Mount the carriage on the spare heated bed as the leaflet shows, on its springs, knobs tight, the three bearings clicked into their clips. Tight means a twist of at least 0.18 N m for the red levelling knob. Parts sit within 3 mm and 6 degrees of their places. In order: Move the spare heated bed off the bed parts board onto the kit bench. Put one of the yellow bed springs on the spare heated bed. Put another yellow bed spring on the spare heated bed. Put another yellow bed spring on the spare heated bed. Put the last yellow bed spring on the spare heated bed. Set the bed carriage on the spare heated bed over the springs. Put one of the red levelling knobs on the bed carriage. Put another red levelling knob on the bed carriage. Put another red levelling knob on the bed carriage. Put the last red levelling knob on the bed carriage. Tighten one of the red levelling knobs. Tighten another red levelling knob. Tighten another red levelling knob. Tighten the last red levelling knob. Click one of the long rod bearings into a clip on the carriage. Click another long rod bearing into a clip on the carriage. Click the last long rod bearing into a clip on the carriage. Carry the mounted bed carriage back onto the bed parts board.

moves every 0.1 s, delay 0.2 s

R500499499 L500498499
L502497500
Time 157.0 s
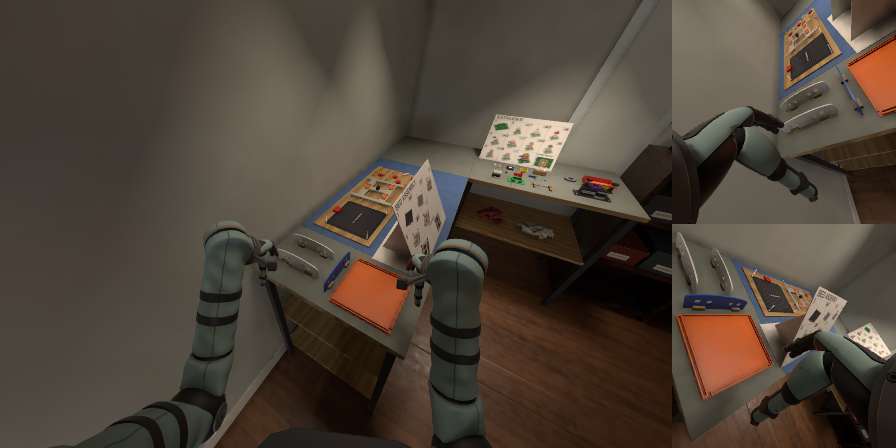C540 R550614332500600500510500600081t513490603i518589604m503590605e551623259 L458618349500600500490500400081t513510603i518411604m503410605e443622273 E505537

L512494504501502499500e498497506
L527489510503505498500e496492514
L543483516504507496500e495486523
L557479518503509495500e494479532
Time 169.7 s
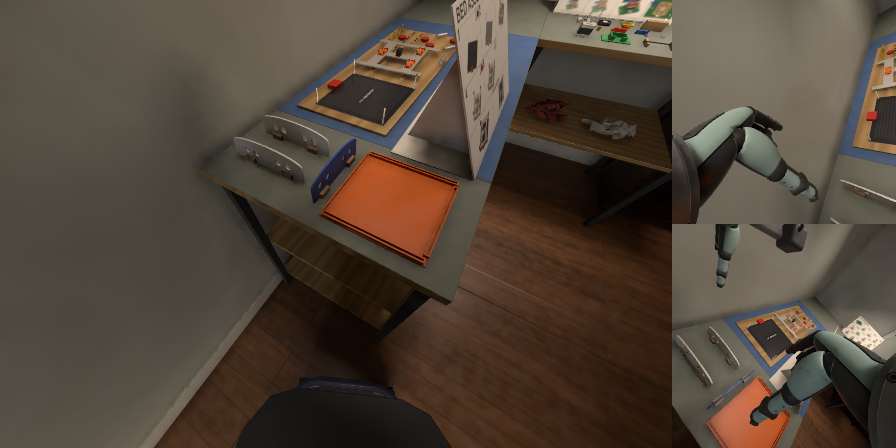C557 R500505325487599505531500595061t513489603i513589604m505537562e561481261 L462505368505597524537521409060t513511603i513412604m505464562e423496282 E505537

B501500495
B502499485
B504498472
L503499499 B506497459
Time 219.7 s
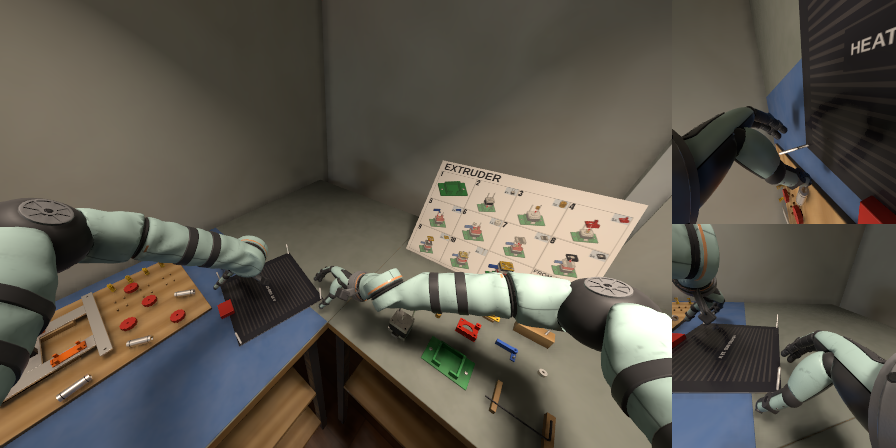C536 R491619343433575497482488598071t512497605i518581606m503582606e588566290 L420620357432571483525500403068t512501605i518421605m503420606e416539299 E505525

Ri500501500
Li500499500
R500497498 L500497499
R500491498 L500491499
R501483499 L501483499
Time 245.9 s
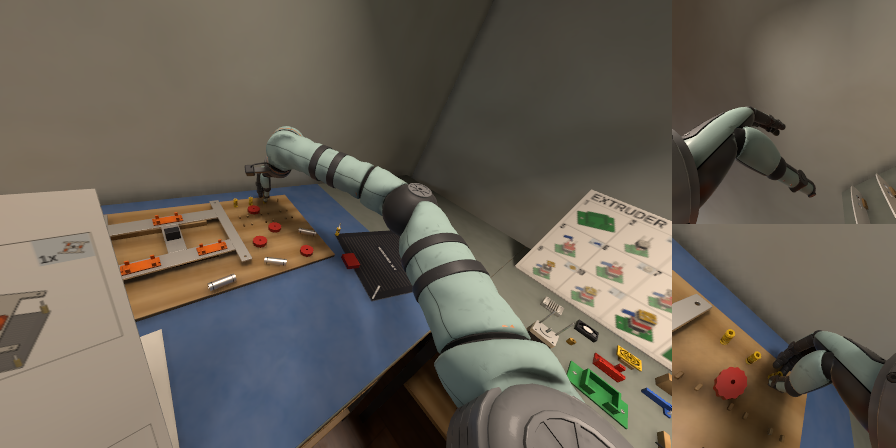C535 R472585391501600500450501587008t513529605i520550605m506548606e547541331 L360505230445571544554570454079t512507604i518415606m503415605e414520133 E458520

Ri500496500
Ri500496500
Ri500496500
Rt500504499i499500500m500498499
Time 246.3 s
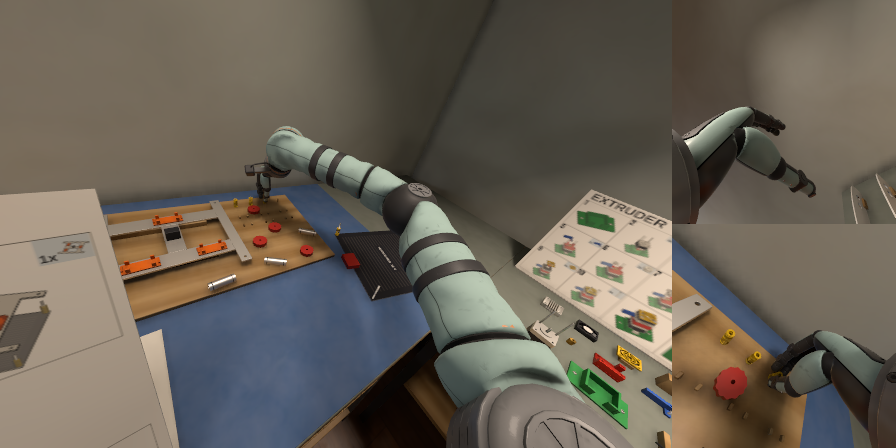C535 R472585391501600500450501587007t513528605i520546605m505548606e547541331 L360505230445571544554570454079t512507604i518415606m503415605e414520133 E458520

Rt500506498i499499499m500497498
hold
Rt500504499m500497499
hold
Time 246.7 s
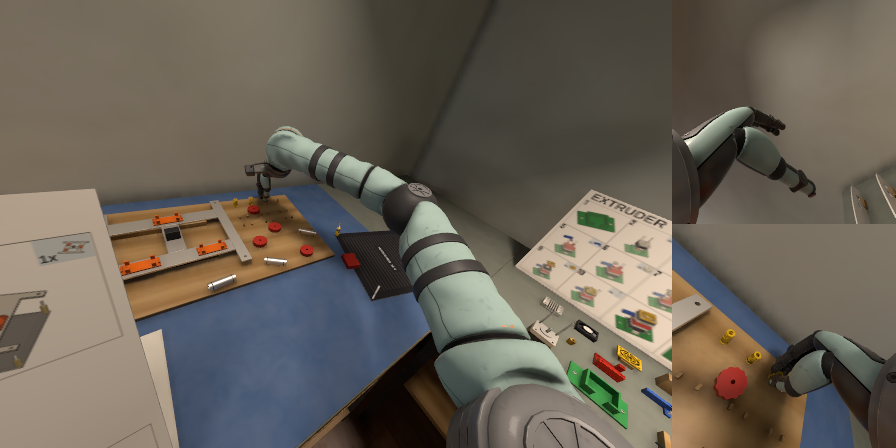C535 R472585391501600500450501587003t513530604i520544605m505548605e547541331 L360505230445571544554570454079t512507604i518415606m503415605e414520133 E458520

R501496499
R501490499
R502482499
R504472499
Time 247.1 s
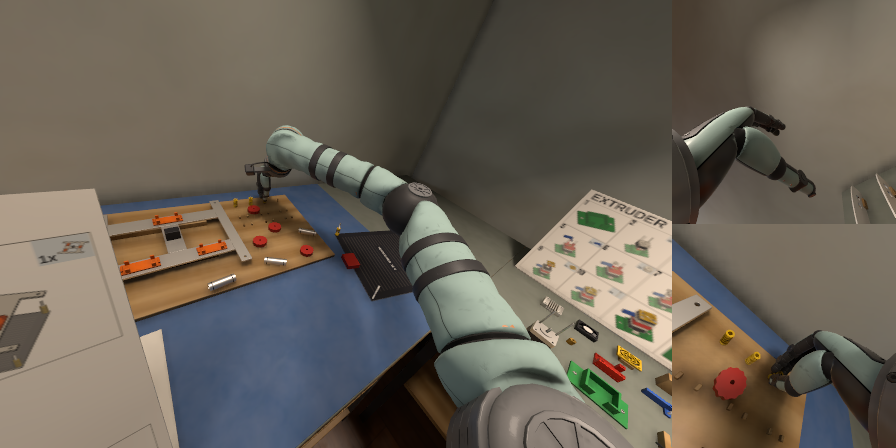C535 R472584391501600500450501587003t514531604i519544604m505548605e547541331 L360505230445571544554570454079t512507604i518415606m503415605e414520133 E458520

R509466499
R530473500
R551484500
R564493500
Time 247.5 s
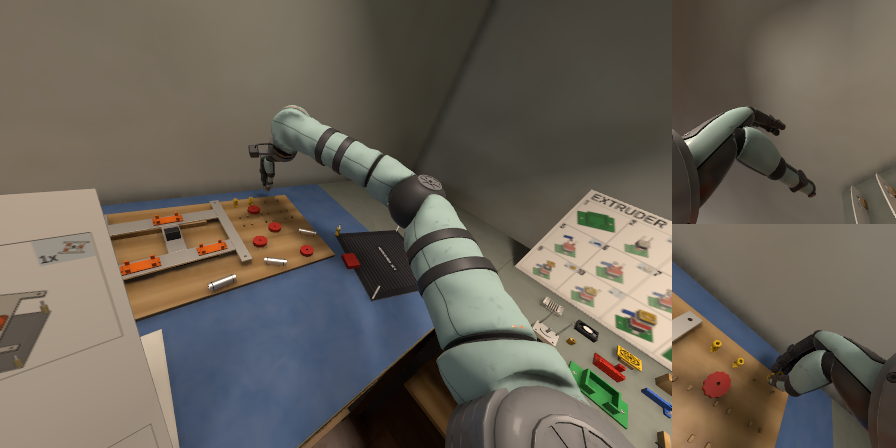C535 R475573391500600500450500587002t514531604i519544604m505548605e548537330 L360505230445571544554570454079t512507604i518415606m503415605e415520133 E458520

R568497499
R569499499499499500500
R568498500
R567498500
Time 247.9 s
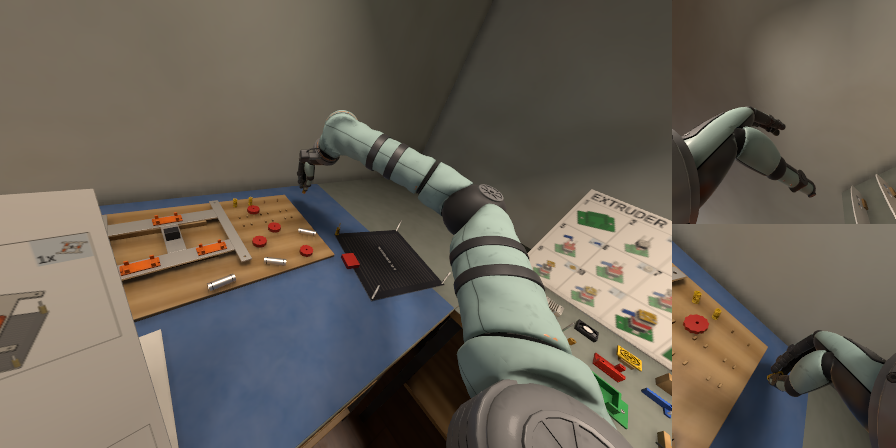C535 R502570391500600501450500587002t514531604i519544604m505548605e571534328 L360505230445571544554571454079t512507604i518415606m503415605e414520133 E458520

R568499499
R568499499
R568498499
R567498499
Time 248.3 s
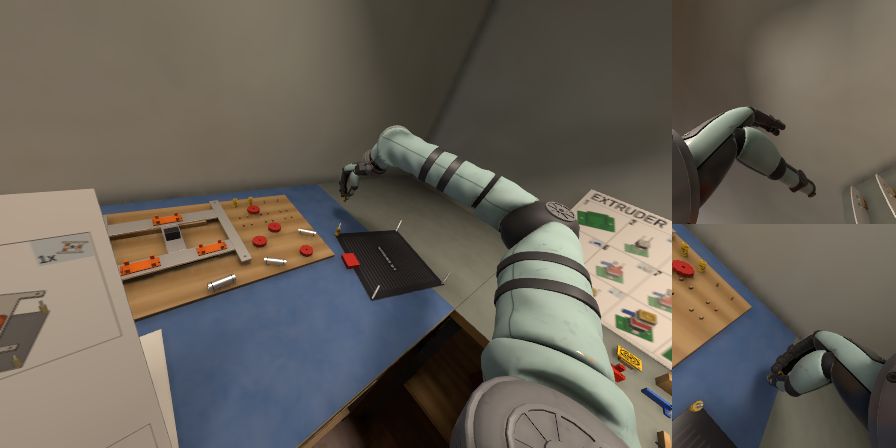C535 R531570391500600500450500586002t514531604i519544604m505548605e592532318 L360505230445571544554570454079t512507604i518415606m503415605e414520133 E458520

R566499499
R563499500
R556499500500499500500e512499486
R538504499
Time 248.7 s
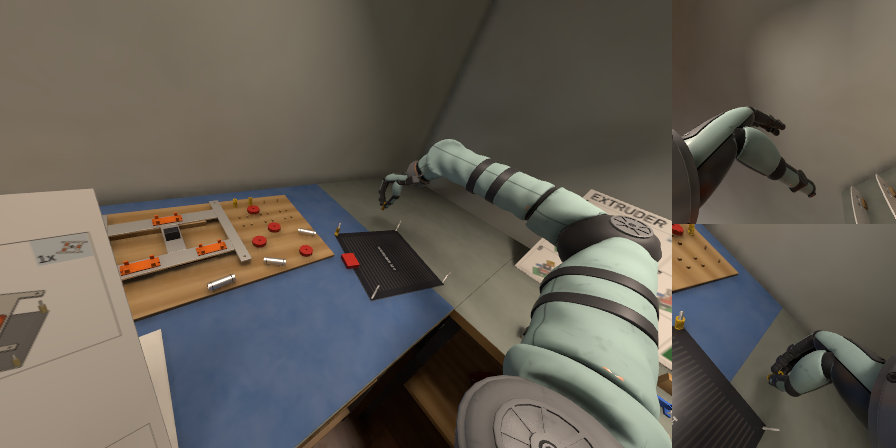C535 R560570391500600500450500586002t514531604i519544604m505548605e605527307 L360505230445571544554570454079t512507604i518415606m503415605e414521133 E458520

R518510499
R506507499
hold
hold
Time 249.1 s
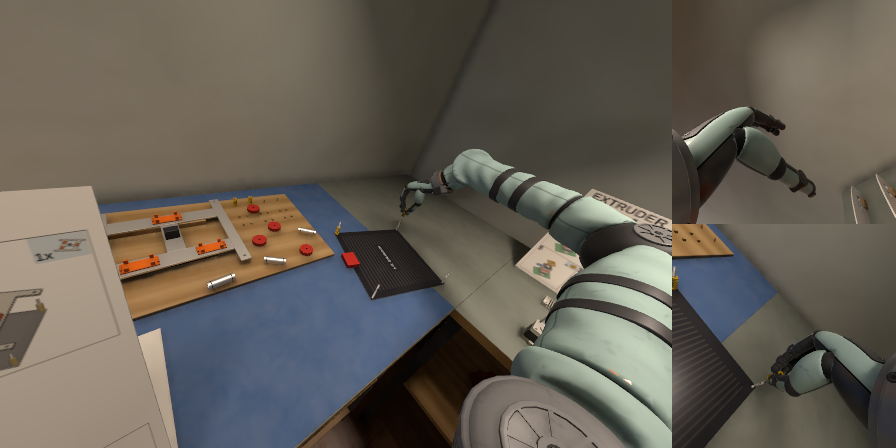C535 R574573391500600500449500586002t514531604i519544604m505548605e609526302 L360504230445571544554570454079t512507604i518415606m503415605e414520133 E458520

Rt499503499m500496498
hold
hold
hold
hold
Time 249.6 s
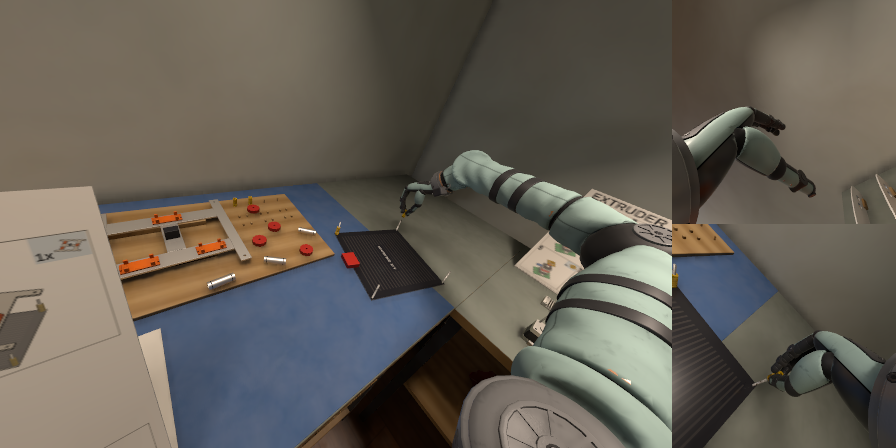C535 R575573391500600500449500586002t513531604i519544604m505547605e609526302 L360504230445571544554570454079t512507604i518415606m503415605e414520133 E458520

hold
R500501500
R500504501
R500504500
R501503499
R501502499
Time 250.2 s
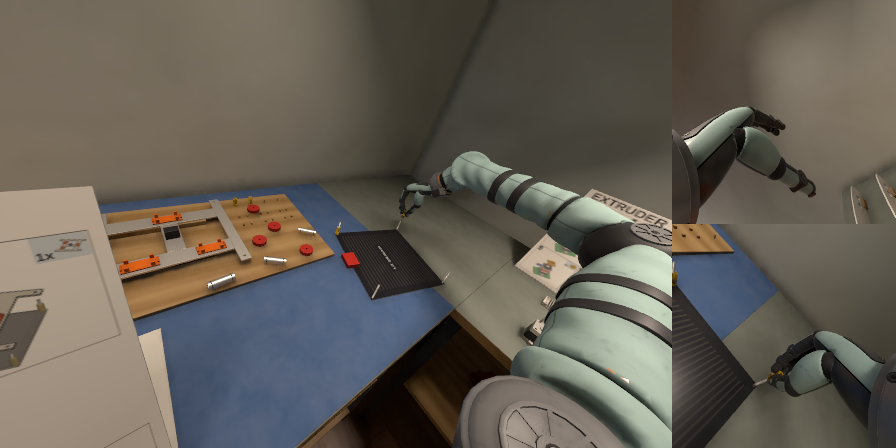C535 R574574391500600500449500586002t513531604i519544604m505547605e609527302 L360504230445571544554570454079t512507604i518415606m503415605e414520133 E458520

R500502499
R500504499
R500506499
R500510499
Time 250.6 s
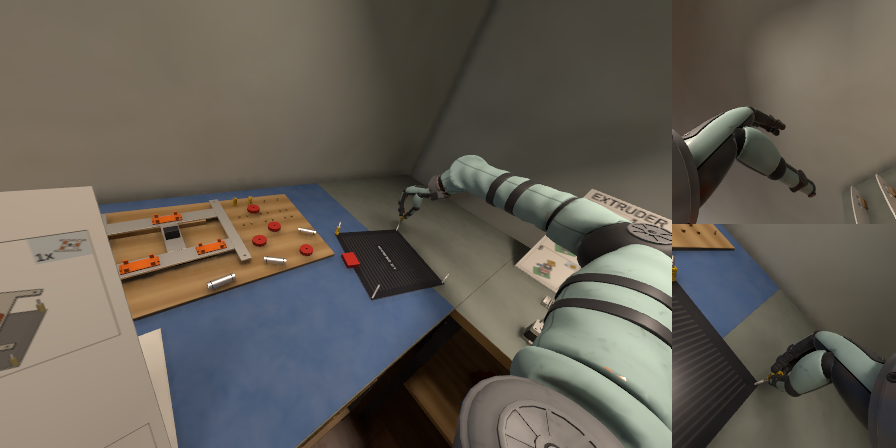C535 R575576391500600500449500586002t513531604i519544604m505547605e609527302 L360504230445571544554570454079t512507604i518415606m503415605e414520133 E458520

R500514499
R500516499
R500515499
R501508498
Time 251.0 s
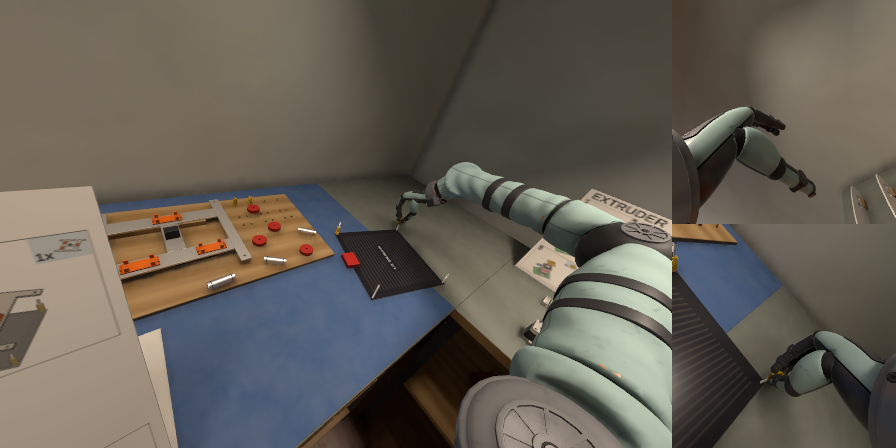C535 R575582391500600500449500586002t513531604i519544604m505547605e608527303 L360504230445571544554570454079t512507604i518415606m503415605e414520133 E458520

R501501498
hold
hold
Rt499502499m500498499
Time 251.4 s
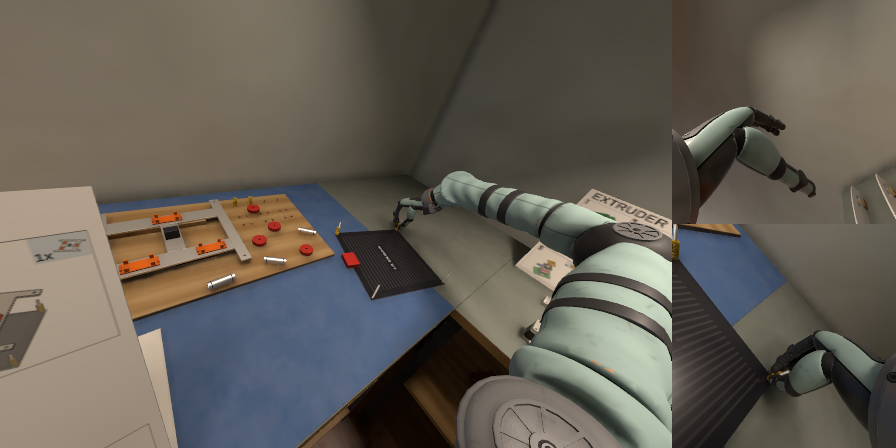C535 R575586391500600500449500586002t513531604i519544604m505547605e608528303 L360504230445571544554570454079t512507604i518415606m503415605e414520133 E458520

Rt500501500m500499500
Rt500499500i500501500m500501500
Rt500499500i500502500m500501500
Rt500498500i500503500m500502500
Rt500497500i500503500m500503500
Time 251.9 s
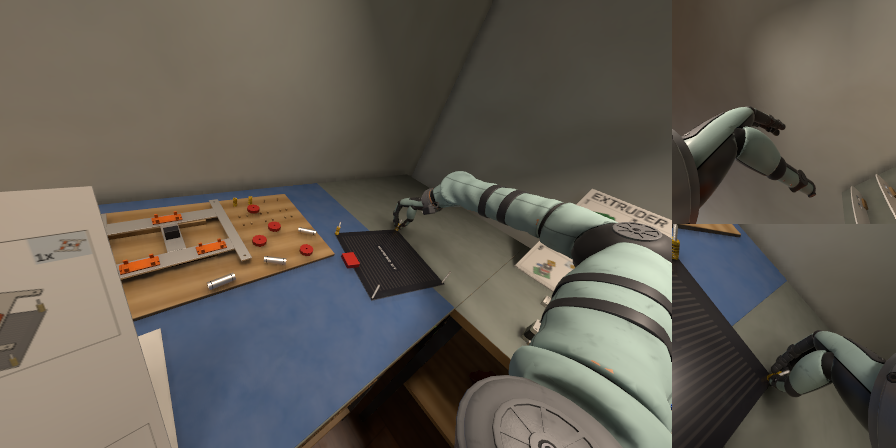C535 R575586391500600500449500586004t513530604i519544604m505548605e608528303 L360504230445571544554570454079t512507604i518415606m503415605e414520133 E458520

Rt500494500i500508501m500506500
Rt500494500i500510501m500507500
hold
hold
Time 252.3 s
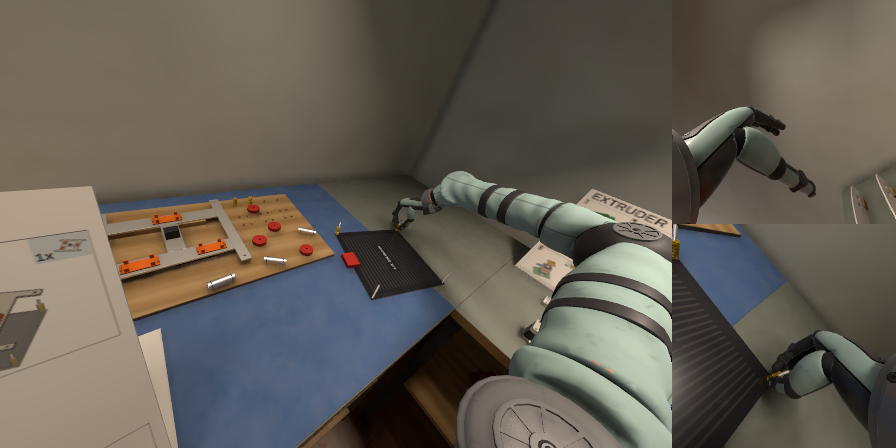C535 R575586391500600500449500586011t513527604i519548604m505551605e608528303 L360504230445571544554570454079t512507604i518415606m503415605e414520133 E458520

hold
Ri501501500m500501500
hold
hold
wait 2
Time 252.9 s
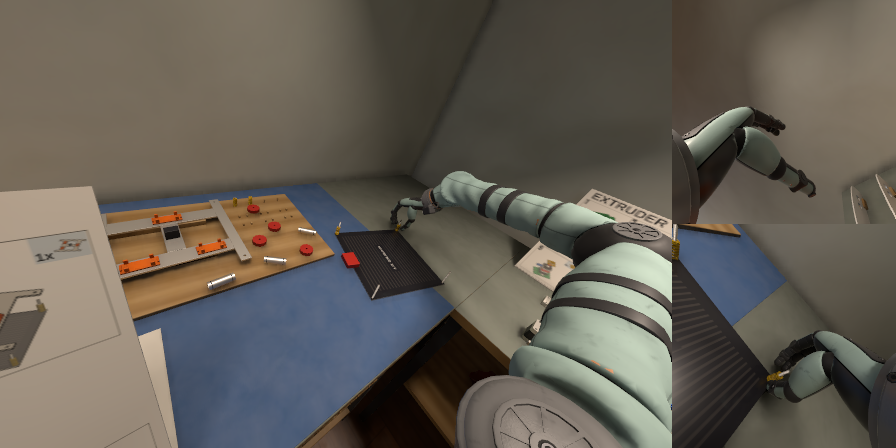C535 R575586391500600500449500586022t513522604i520557605m505557605e608528303 L360504230445571544554570454079t512507604i518415606m503415605e414520133 E458520

R500496499
R500489499
R499481499
R492472498500499500500
R481469497500497500500
R461479495500494500500
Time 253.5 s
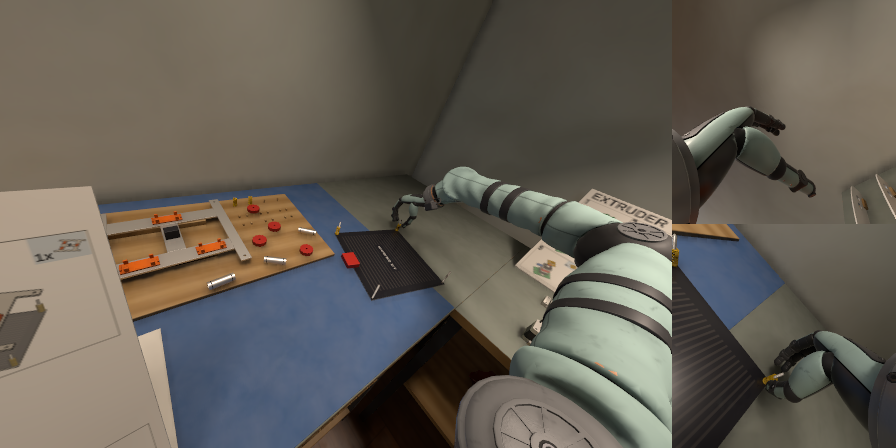C535 R574582391500600500449500586022t513522604i520557605m505557605e609527303 L360504230445571544554570454079t512507604i518415606m503415605e414520133 E458520

R443492494500491500500
R436498493500490500500
R435499492500490500500
R436498492500490501500
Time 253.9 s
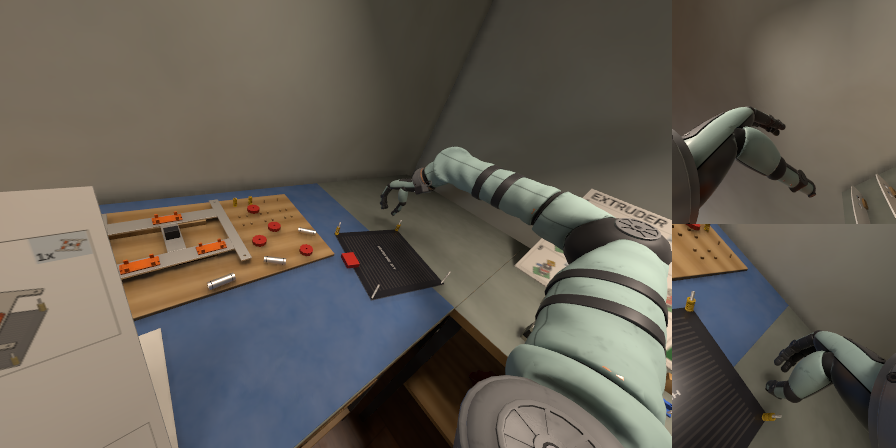C535 R558574390500600500442500581022t513522604i520557605m505557605e605528306 L360504230445571544554570454079t512507604i518415606m503415605e413520134 E458520

R436498492500490501500e470507525
R436498492500490500500e466505524
R435498492500489500500
R435499492500489501500
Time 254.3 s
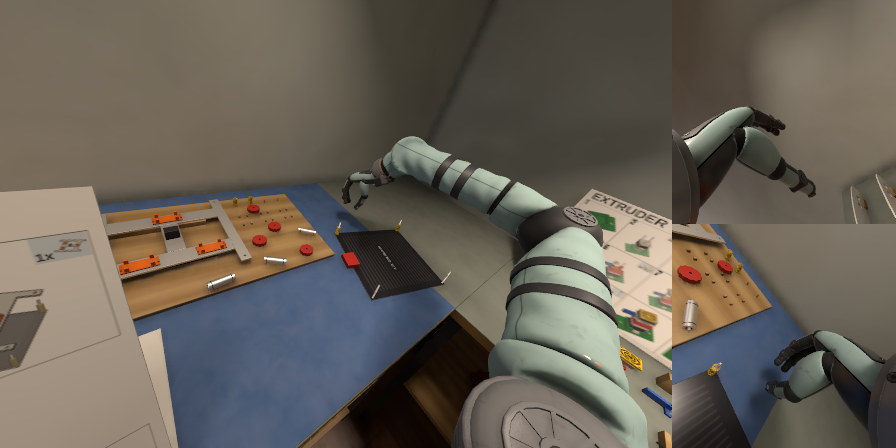C535 R529574387500600499430501571022t513522604i520557605m505557605e595531316 L360505230445571544554570454079t512507604i518415606m503415605e414520133 E458520

R436499492501490501500
R436499492501490501500
R437498492501490501500
R436498492501490501500
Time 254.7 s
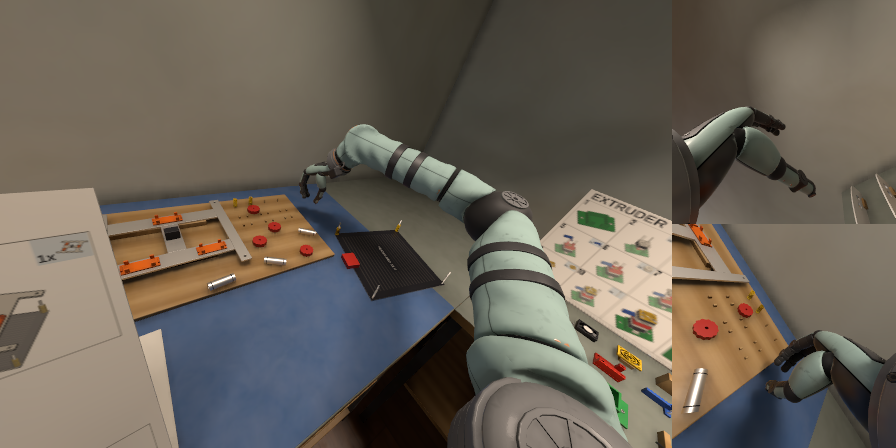C535 R500574384501600499419501559022t513522604i520557605m505557605e578534326 L360505230445571544554570454079t512507604i518415606m503415605e414520133 E458520

R437499492500490500500e438505505
R440499493500491500500
R446500494501492501500
R465505495501495501500
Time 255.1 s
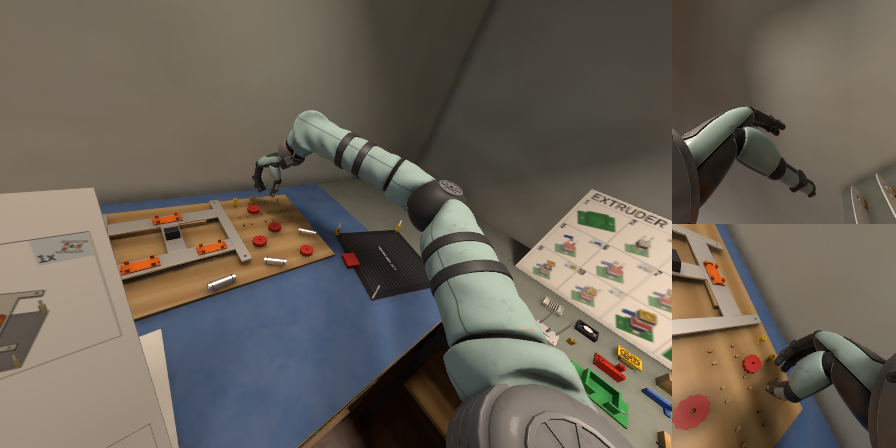C535 R472574381501600498411501546022t513522604i520557605m505557605e553537330 L360505230445571544554570454079t512507604i518415606m503415605e414520133 E458520

R486511498501497501500
R498508500501499501500
hold
hold
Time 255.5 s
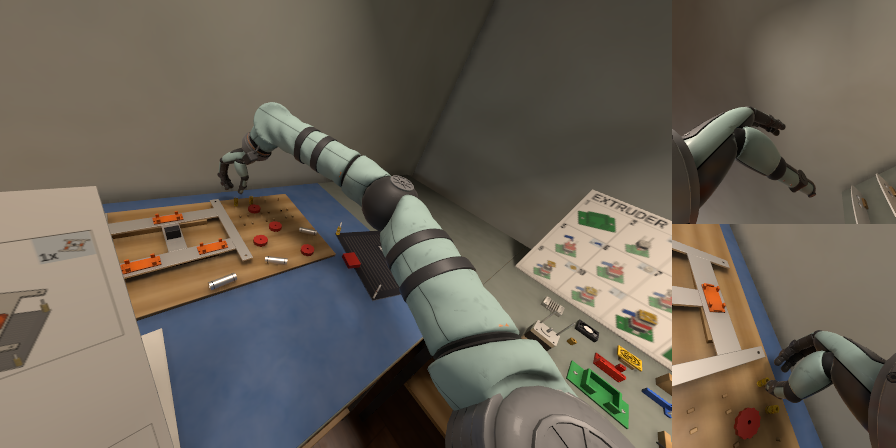C535 R456577379501600499407501538022t513522604i520557605m505557605e537540329 L360505229445571544554570454079t512507604i518415606m503415605e415520133 E458520

hold
R503505500
R504511500
R503513500
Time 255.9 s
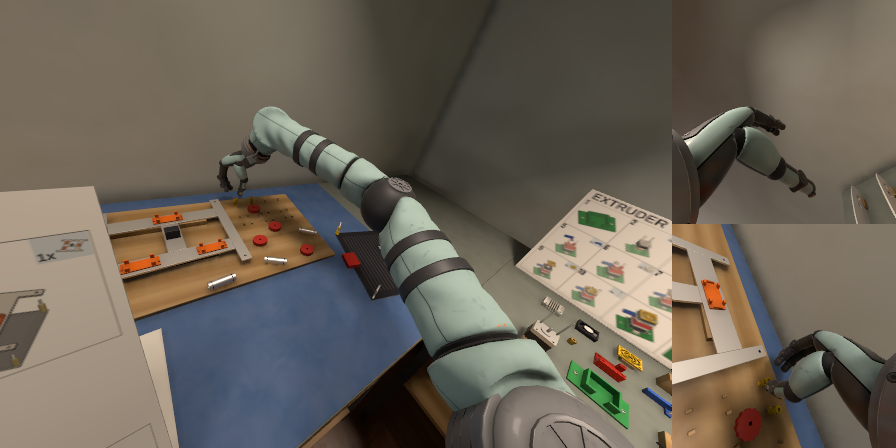C535 R456578379500600499407501538022t513522604i520557605m505557605e536540329 L360504229445571544554570454079t512507604i518415606m503415605e414520133 E458520

R502513500
R501507499
R501501498
hold
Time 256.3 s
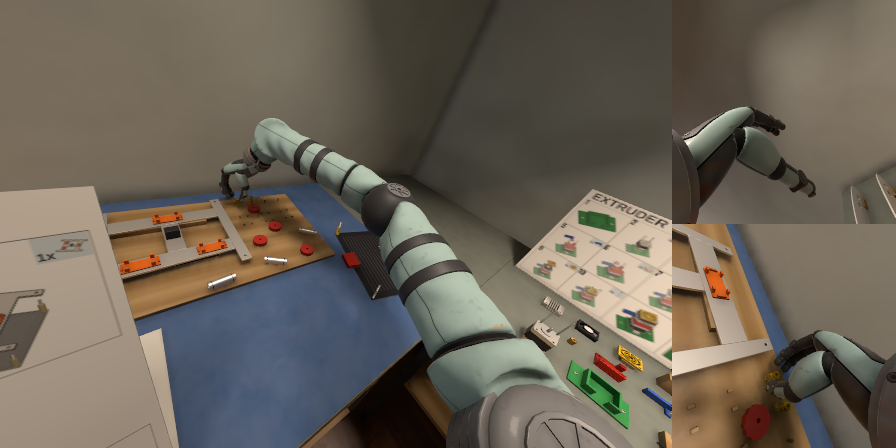C535 R456584380500600499407501538022t513522604i520557605m505557605e537543329 L360504229445571544554570454079t512507604i518415606m503415605e414520133 E458520

hold
hold
hold
Rt499504500i500495500m500495500
hold
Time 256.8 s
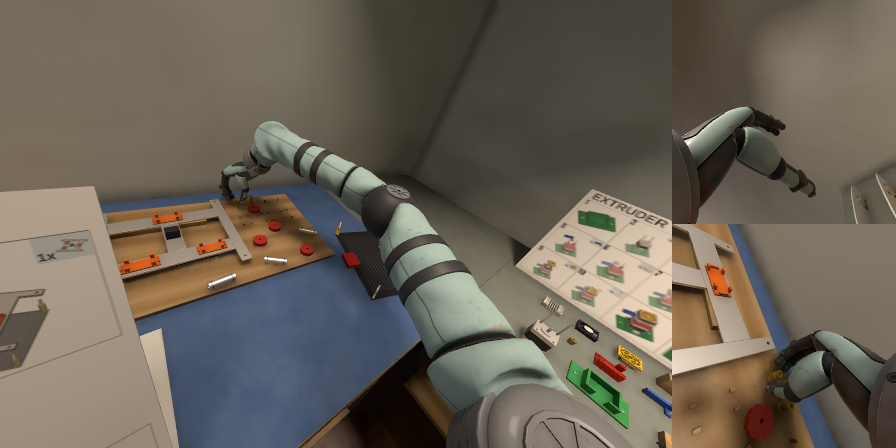C535 R456584379500600499407501538022t513522604i520557605m505557605e538543329 L360504229445571544554570454079t512507604i518415606m503415605e414520133 E458520

Ri500495500m500495500
Rt500503501i500495500m500494500
Rt500503501i500495500m500495500
Rt500504500i499495500m500494500
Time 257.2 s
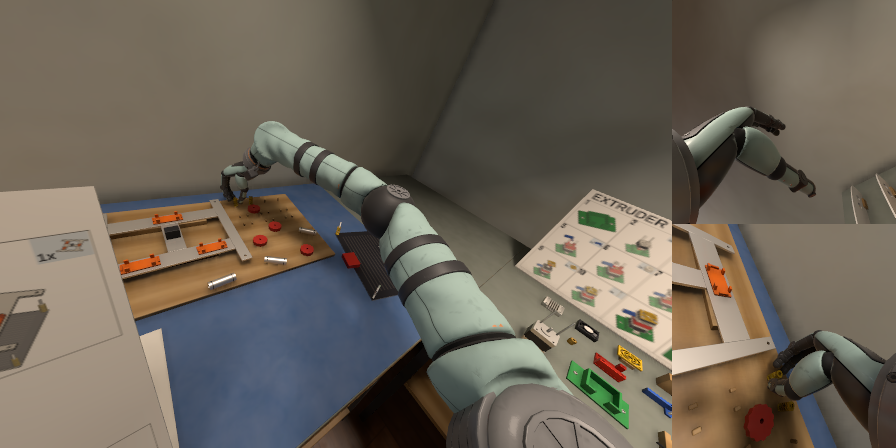C535 R456584379500600499407501538014t512526604i520552605m505552605e538543329 L360504229445571544554570454079t512507604i518415606m503415605e414520133 E458520

Rt500506500i499494500m500494500
Rt500506500i500494500m500494500
Rt500502499i500499499m500498499
Rt500505498i499499499m500498498
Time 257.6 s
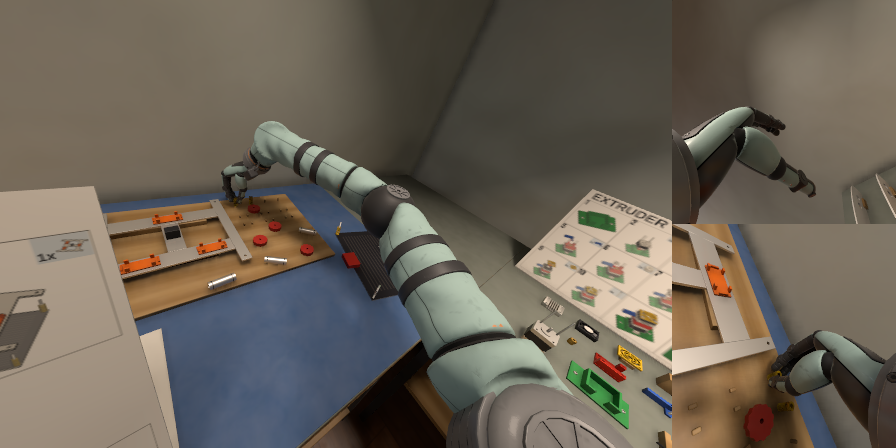C535 R456584379500600499407501538005t513529605i520546606m506546606e538543329 L360504229445571544554570454079t512507604i518415606m503415605e414520133 E458520

Ri499500499
hold
Rt500503499m499497498
hold
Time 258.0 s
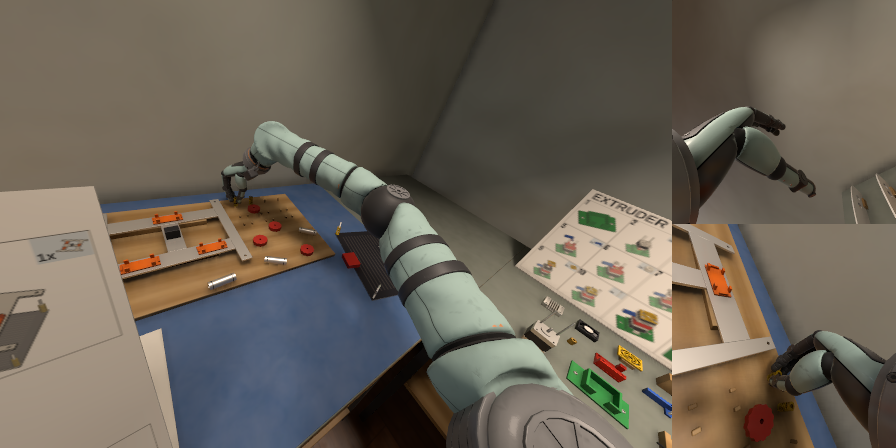C535 R456584379500600499407501538003t513530605i520546605m506547606e538543329 L360504229445571544554570454079t512507604i518415606m503415605e414520133 E458520

R501494499
R501487499
R502479499
R503471498
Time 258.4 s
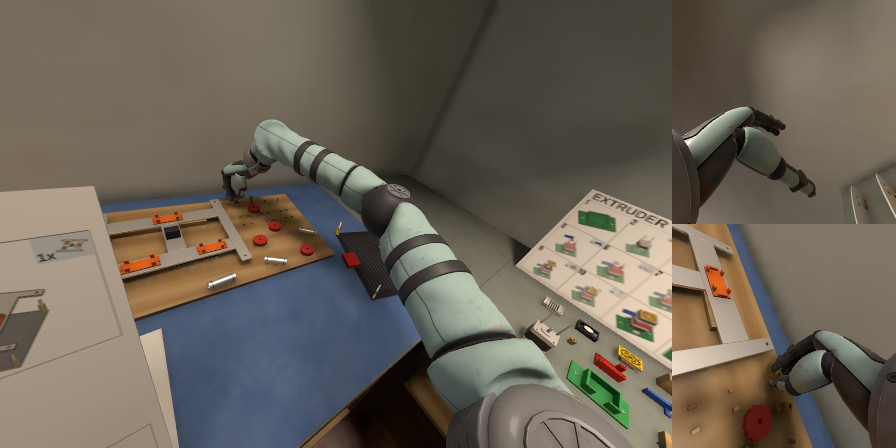C535 R456583379500600499407501538003t513530604i520546605m505546605e538543329 L360504229445571544554570454079t512507604i518415606m503415605e414520133 E458520

R512471492500498500500
R529477482500496500500e536486504
R543485474500494500500e555488503
R551493469500493500500
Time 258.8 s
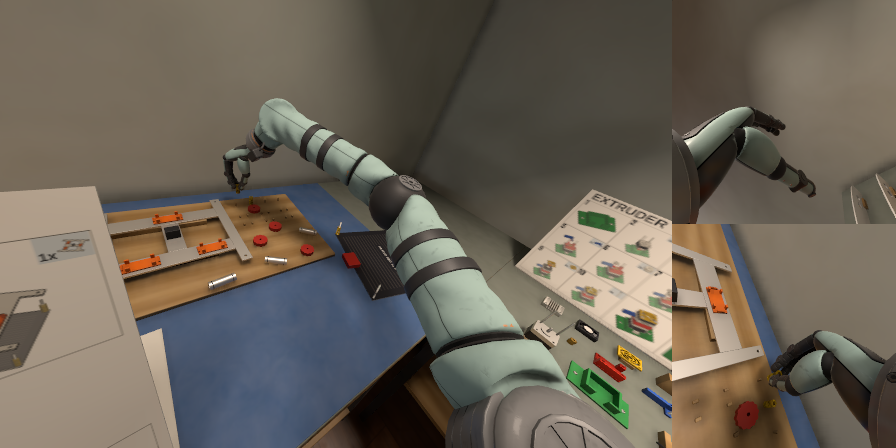C535 R460572377500600500407500536003t513530604i520546605m505546605e540539329 L360505229445571544554570454079t512507604i518415606m503415605e415520133 E458520

R554497467499493500500t500504499i500498499
R554499466498493500500
R553499466498492499500
R553499466499492499500
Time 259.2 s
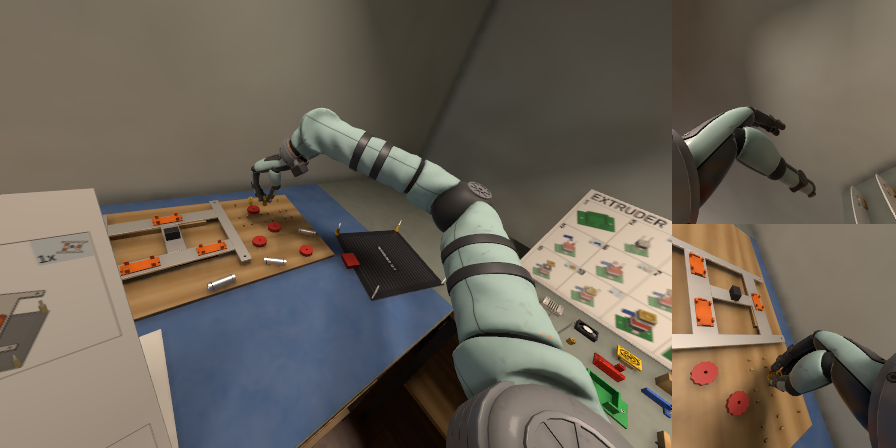C535 R481570364500600501404499527003t512530604i520545605m505546605e566535329 L360505230445571545554570454079t512507604i518415606m503415605e414520133 E458520

R553498466498492499500
R553498466498492500500
R554499466498492500500
R553499467499493499500
